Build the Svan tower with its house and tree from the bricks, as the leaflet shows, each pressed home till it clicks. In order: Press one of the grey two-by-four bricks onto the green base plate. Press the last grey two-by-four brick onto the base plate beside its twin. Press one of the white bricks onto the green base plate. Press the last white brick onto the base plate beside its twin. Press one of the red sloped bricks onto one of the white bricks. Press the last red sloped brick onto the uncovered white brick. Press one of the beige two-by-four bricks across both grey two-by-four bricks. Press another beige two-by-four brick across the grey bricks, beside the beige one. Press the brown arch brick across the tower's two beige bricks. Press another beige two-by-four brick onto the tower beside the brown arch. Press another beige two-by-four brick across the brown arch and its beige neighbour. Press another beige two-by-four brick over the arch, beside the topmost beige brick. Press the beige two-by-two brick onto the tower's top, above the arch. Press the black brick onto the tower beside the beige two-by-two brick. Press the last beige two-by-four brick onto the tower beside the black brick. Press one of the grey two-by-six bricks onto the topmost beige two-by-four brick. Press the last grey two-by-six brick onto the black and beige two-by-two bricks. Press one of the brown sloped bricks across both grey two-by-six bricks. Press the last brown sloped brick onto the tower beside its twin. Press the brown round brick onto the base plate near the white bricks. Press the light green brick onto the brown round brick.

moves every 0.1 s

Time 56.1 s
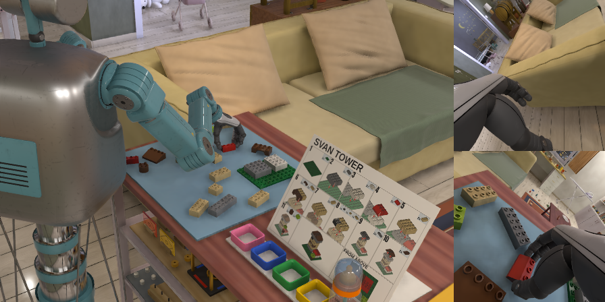C530 R502758702500600500591500542044t515517624i521576625m504576626e478717618 L384728757500600500472500404073t515497624i521409625m504409625e325701687

R500502500t501517497i500491499m500497499
Rt503528493i500484497m501493498
Rt503529492i500482496m501491497
Rt503531491i499479495m500488497
Rt503530492m500488497
Rt503529492
Rt503528493i500481496m500489498
Rt503526493i500482496m500490498
Rt502524494i500483497m500491498
Rt502523495i499484497
R500500500t502522495i499485497m501492498
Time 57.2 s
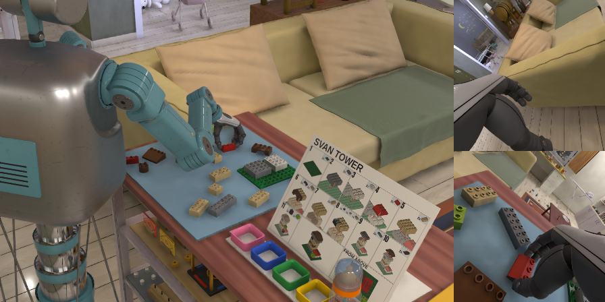C530 R502758702500600500591500542042t515519624i521575625m504576625e478717618 L384728757500600500472500404073t515497624i521409625m504409625e325701687

R500492499t502521495
R503483498i500486497
R515480491500498500500
R528484482499496500500m500492498
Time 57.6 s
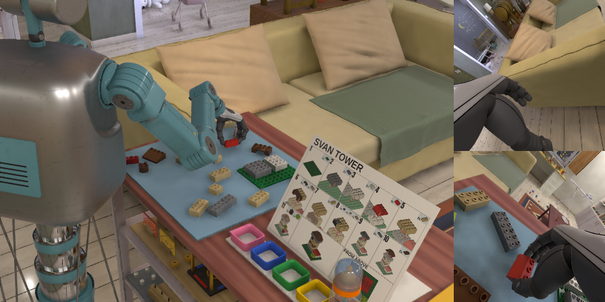C530 R506752699500600500590500543042t515519624i522575625m505576625e481716617 L384728757500600500472500404073t515497624i521409625m504409625e325701687

R538489474499495500500e527491473
R544492471500495500500t502523495i499485497e528488468
R547494470500495500500e526487467
R546494470500495500500e523486468
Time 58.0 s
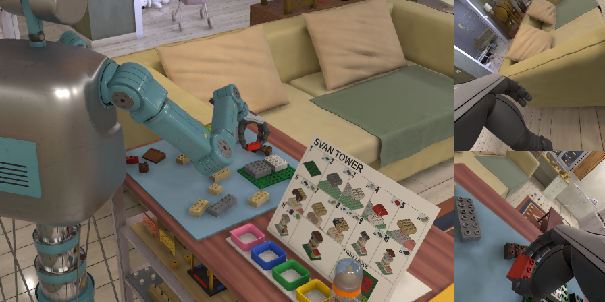C530 R525749687500600499587500550042t515519624i521575625m504576625e491711605 L384728757500600500472500404073t515497624i521409625m504409625e325701687

R541495473500495500500
R535495477500496500500
R527499482500497500500
R519502488500498500500
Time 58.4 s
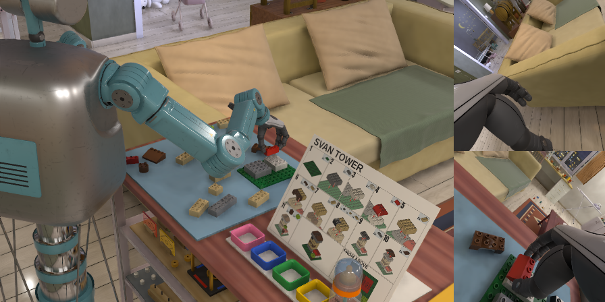C530 R538747678500600499584501555042t515519624i521575625m504576625e498706595 L384728757500600500472500404073t515497624i521409625m504409625e325701687

R510503493
R504502498
hold
hold
hold
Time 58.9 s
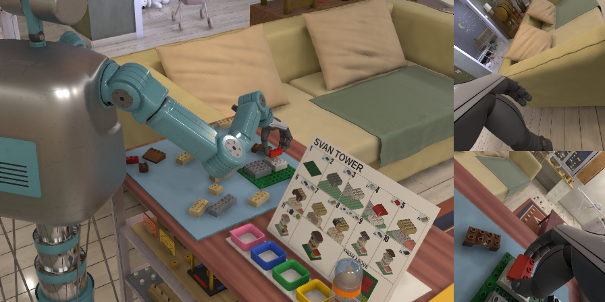C530 R540748677500600499583500555042t515519624i521575625m504576625e499706593 L384728757500600500472500404073t515497624i521409625m504409625e325701687

R498502499500499500500
R497504499
R498505499
R499505500
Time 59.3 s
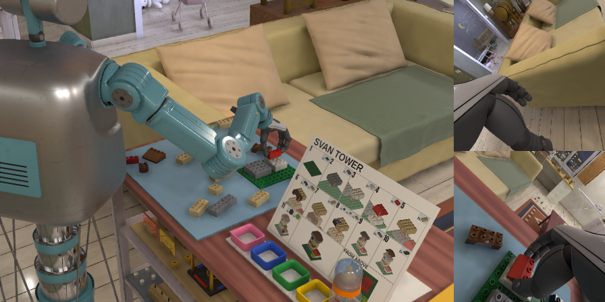C530 R539749677500600499583500556042t515519624i521575625m504576625e498706593 L384728757500600500472500404073t515497624i521409625m504409625e325701687

R500505500
R500504500
R500503500
hold
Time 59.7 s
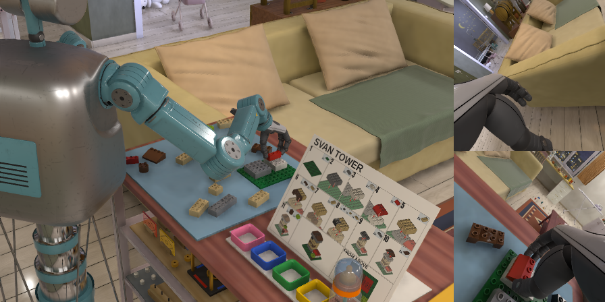C530 R539751677500600500583500556042t515519624i521575625m504576625e498707593 L384728757500600500472500404073t515497624i521409625m504409625e325701687

hold
R500507500
R500512500
R500514499500500500500
R500514499
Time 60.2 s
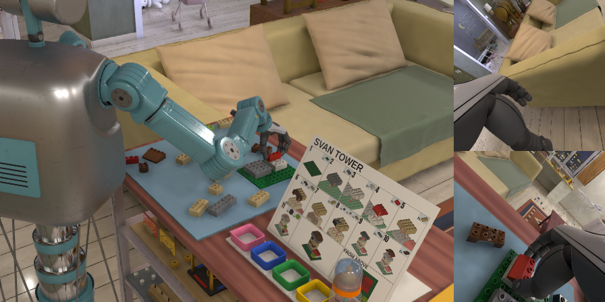C530 R539752677501600500583499556042t515518624i521575625m504575625e497707593 L384728757500600500472500404073t515497624i521409625m504409625e325701687

R500515499t502524494i500485497m500492498
R499514499t502526494i500484497
R499510499t502528493i499483496m500491498
R499506499t503530492i499482496
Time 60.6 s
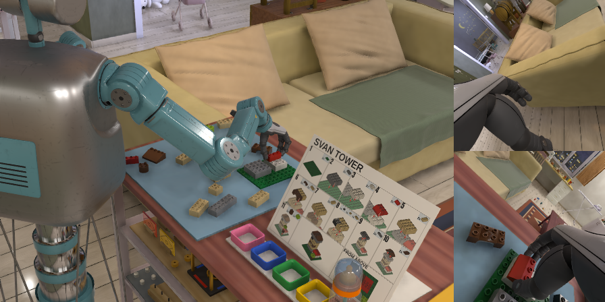C530 R539752677500600500583499556042t515518624i521574625m504575625e497707593 L384728757500600500472500404073t515497624i521409625m504409625e325701687

hold
R500506499
hold
Rt503527493i500482496
Rt502521496i500487498m500493499
R500505499t501507499i500496499m500498499
R500504499t500499500i500501500m500501500
R500503499t500499500i500501500m500501500
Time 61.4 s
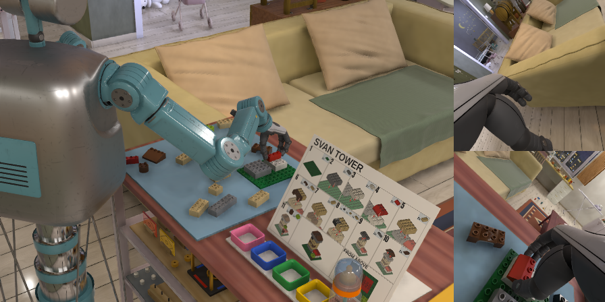C530 R539752677500600500583500556044t515517624i521576625m504576625e497707593 L384728757500600500472500404073t515497624i521409625m504409625e325701687

Rt500499500i500502500m500502500
R499501500t500498500i500502500m500502500
R500500500t500494500i500505500m500506500
R500498500t500489500i500512500m500511500
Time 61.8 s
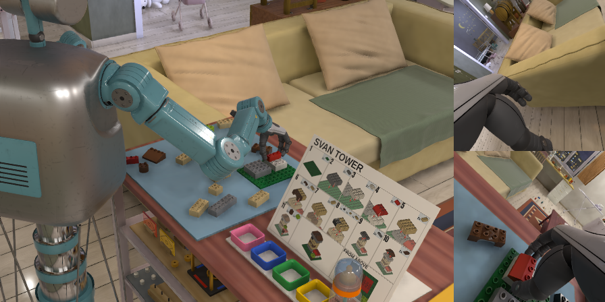C530 R539752677500600500583500556050t515514624i521579625m504579625e497707593 L384728757500600500472500404073t515497624i521409625m504409625e325701687

R500495500t500487500i500514500m500513500
R499488500i500510500
R497481500500498500500i500504500
R489484500500492500500
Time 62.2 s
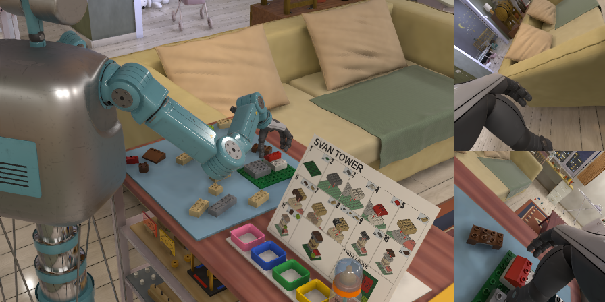C530 R538748677500600500582500557075t515502624i521592625m504592625e498706592 L384728757500600500472500404073t515497624i521409625m504409625e325701687

R481491501500487500500
R475496500500483500500
R472499501500481500500
R471501500500480500500
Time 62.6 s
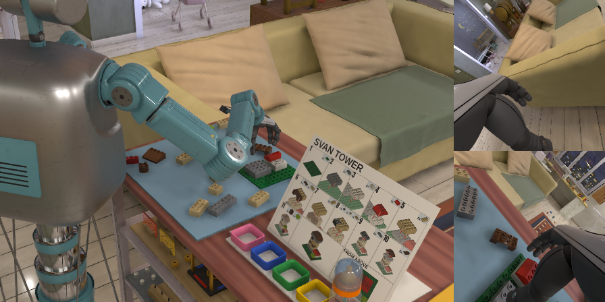C530 R529745677501600500567500574076t515501624i521592625m504592625e499704587 L384728757500600500472500404073t515497624i521409625m504409625e325701687

R471501500500481500500
R471502500500481501500
R471502501500480501500
R472502501500480501500
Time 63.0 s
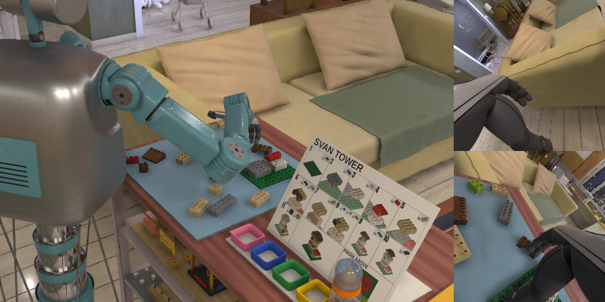C530 R516746677501600500544500590076t515501624i521592625m504592625e500702583 L384728757500600500472500404073t515497624i521409625m504409625e325701687

R471502501500480500500
R471502500500481500500
R471501500500481500500
R472502501500481501500
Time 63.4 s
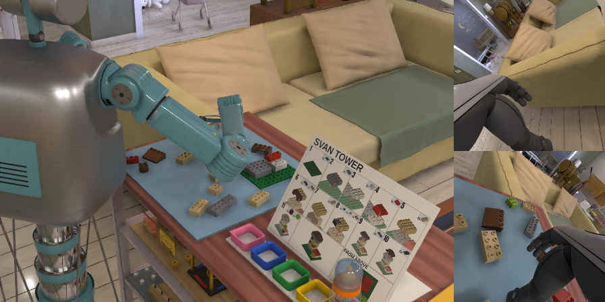C530 R504746678501600500516500599076t515501624i521592625m504592625e502700581 L384728757500600500472500404073t515497624i521409625m504409625e325701687

R471502501500480501500
R471501501500480500500
R473501501500482500500
R483501500500489501500
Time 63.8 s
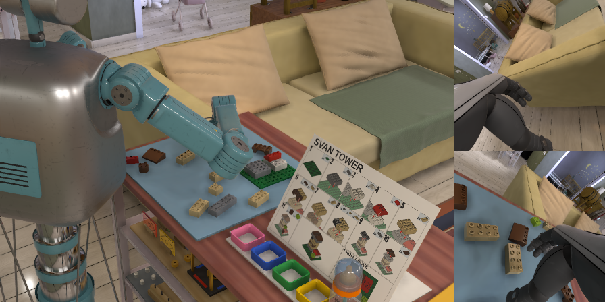C530 R492747678501600500488500599076t515501624i521592625m504592625e503699583 L384728757500600500472500404073t515497624i521409625m504409625e325701687

R494500500500496501500
hold
hold
hold
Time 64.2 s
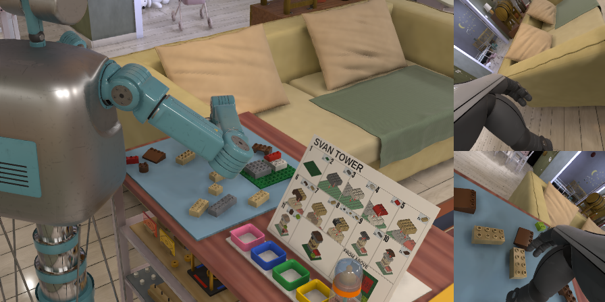C530 R490747678500600500485500599076t515501624i521592625m504592625e503699583 L384728757500600500472500404073t515497624i521409625m504409625e325701687

R489501500500492500500
R477502500500484500500
R470502500500480500500
R470501501500480500500
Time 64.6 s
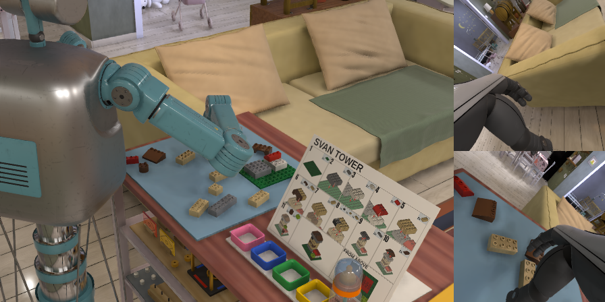C530 R481748678500600500463500593076t515501624i521592625m504592625e503699585 L384728757500600500472500404073t515497624i521409625m504409625e325701687

R471501501500480500500
R471502501500480500500
R471502500500481500500
R471501500499481501500
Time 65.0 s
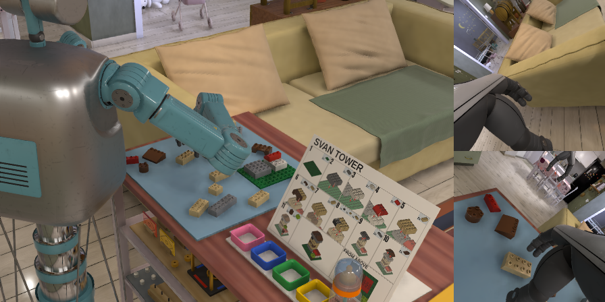C530 R469748679501600500438500579076t515501624i521592625m504592625e502701591 L384728757500600500472500404073t515497624i521409625m504409625e325701687

R471501500499480500500
R471502501500480500500
R471502501500481500500
R471501501500481501500
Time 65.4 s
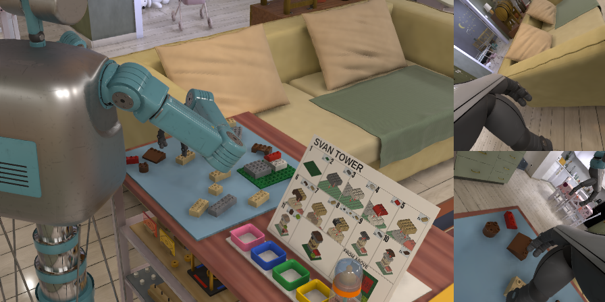C530 R456749679501600500418501558076t515501624i521592625m504592625e499705599 L384728757500600500472500404073t515497624i521409625m504409625e325701687

R471501501500480501500
R471501500500480500500
R472502500500481500500
R472501501500481500500
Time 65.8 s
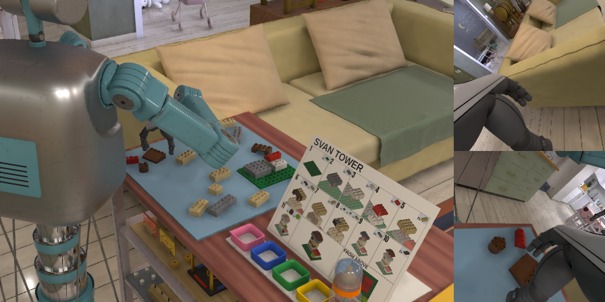C530 R444750680500600500405500532076t515501624i521592625m504592625e495707608 L384728757500600500472500404073t515497624i521409625m504409625e325701687

R471501501500481500500
R471501501500481500500
R471502500500480500500
R472502500500481500500
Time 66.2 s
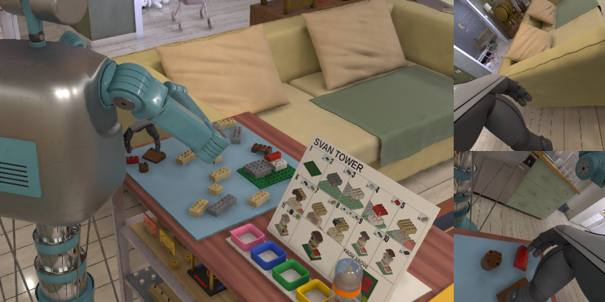C530 R432750680500600500400500504076t515501624i521592625m504592625e488709619 L384728757500600500472500404073t515497624i521409625m504409625e325701687

R475501501500483500500
R478501501500485500500
R483501500500489500500
R488501500500492500500
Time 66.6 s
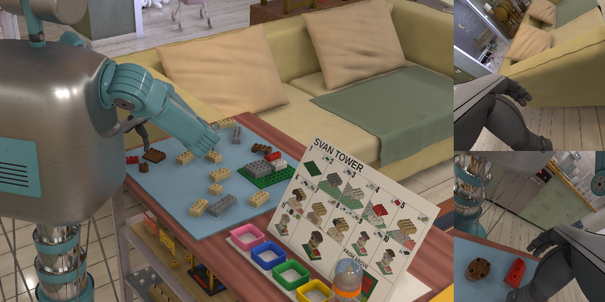C530 R424751680501600500401501484076t515501624i521592625m504592625e482710627 L384728757500600500472500404073t515497624i521409625m504409625e325701687

R494500500
hold
hold
hold
R500509501499500501500t500508500i500494500m500494500
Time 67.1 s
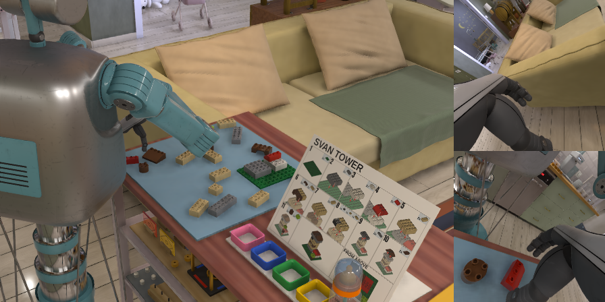C530 R423751680500600501402501482076t515501624i521592625m504592625e481710628 L384728757500600500472500404073t515497624i521409625m504409625e325701687

R500517501t500513500i500489500m500488500
R500519500t500514500i500488500m500488500
R500515500t500512500i500488500m500488500
R500509500t500510500i500489500m500489500
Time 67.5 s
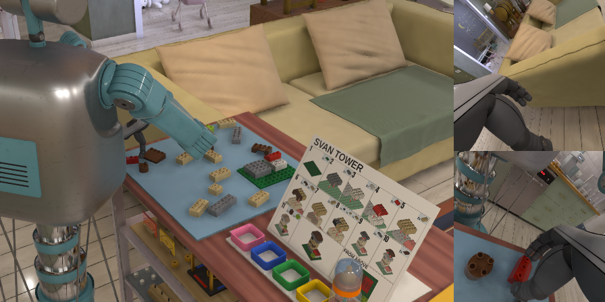C530 R423758681500600500402499482049t515516624i521579625m504579625e480712627 L384728757500600500472500404073t515497624i521409625m504409625e325701687

Rt501505500i500496500m500498500
Rt502516497i499490498m501496499
Rt503528493i499484496m501493498
Rt502529492i499482496m500491498
R500501500t502531491i500479495m500488497
hold
Rt502529492i500480496
Rt502528493i499481496m500489498
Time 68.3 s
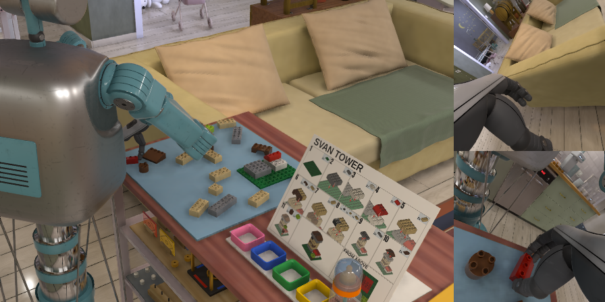C530 R423758681500600500402500482042t515519624i521575625m504576625e479712627 L384728757500600500472500404073t515497624i521409625m504409625e325701687

Rt502526493i499482496m500490498
Rt502525494i499484497m500491498
Rt502523495i500485497
R500500500t501521495i500486497m500492498
R500492500
R502482500500501500500t501520495i499487497
R510479500500506500500t501521495
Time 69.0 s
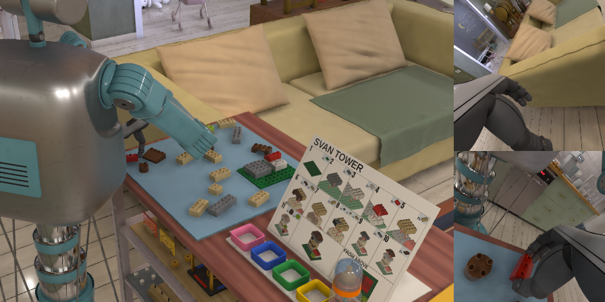C530 R423755681500600500402500482042t515519624i521575625m504576625e480711627 L384728757500600500472500404073t515497624i521409625m504409625e325701687

R519483499500512500500t502522495i499486497
R526489498500517500500t502524494i500484497m501491498
R529495497500519500500t502525494
R530498497500519500500
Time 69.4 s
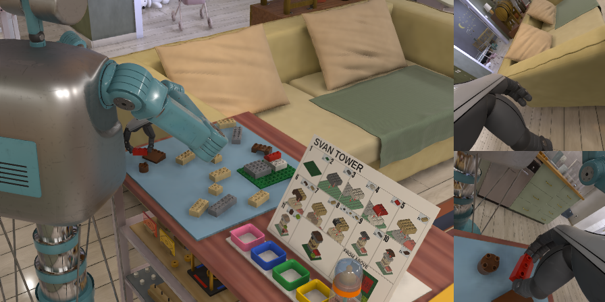C530 R433750680500600500400500504042t515519624i521575625m504576625e488709619 L385728757500600500472500404073t515497624i521409625m504409625e325701687

R531499498499520500500
R531499498500520500500
R531498498500520500500
R530498498500519500500
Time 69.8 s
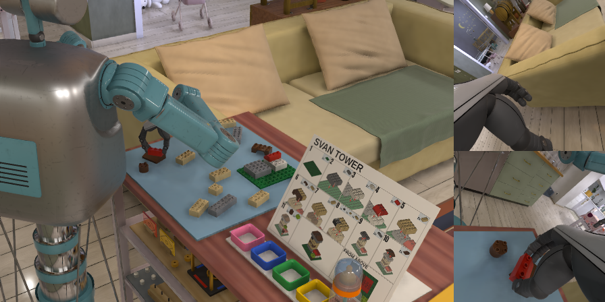C530 R446749679500600500406500533042t515519624i522575625m504576625e495707608 L384728757500600500472500404073t515497624i521409625m504409625e325701687

R530498498500519500500
R530498498500520499500
R531498498500520499500
R531498497500520500500
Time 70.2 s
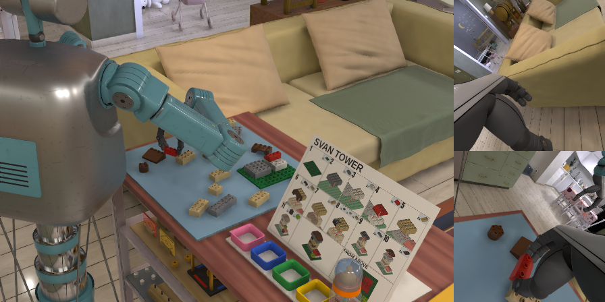C530 R458748677500600500419500559042t515519624i522575625m504576625e500703598 L384728757500600500472500404073t515497624i521409625m504409625e325701687

R531499497500520500500
R530499498500519500500
R530498498500519500500
R531498498500520500500
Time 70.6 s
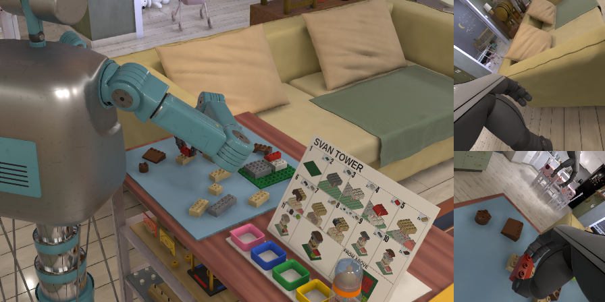C530 R471747676500600500439500579042t515519624i522575625m504576625e504698589 L384728757500600500472500404073t515497624i521409625m504409625e325701687

R531498498500520499500
R530498498500520499500e503493484
R530498498500520500500
R530499497500520500500
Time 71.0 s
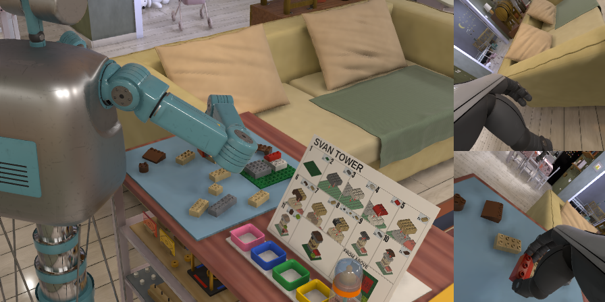C530 R484746675500600500465500594042t515519624i522575625m504576625e506695583 L384728757500600500472500404073t515497624i521409625m504409625e325701687

R531498497500519499500
R530498498500519499500
R530498498500520500500
R530499497500520500500
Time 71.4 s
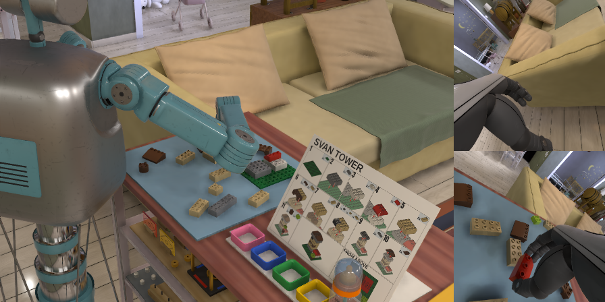C530 R497746674500600500493500600042t515519624i522575625m504576625e506692579 L384728757500600500472500404073t515497624i521409625m504409625e325701687

R531499497500520500500
R531498498500520500500
R530498498500520499500
R530498498500520499500
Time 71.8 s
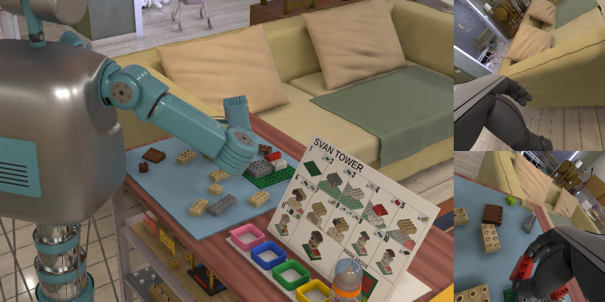C530 R510745673500600500522500598042t515519624i522575625m504576625e506693577 L384728757500600500472500404073t515497624i521409625m504409625e325701687

R530498498500519500500
R530498498500519500500
R531499497500520499500
R531499497500520499500
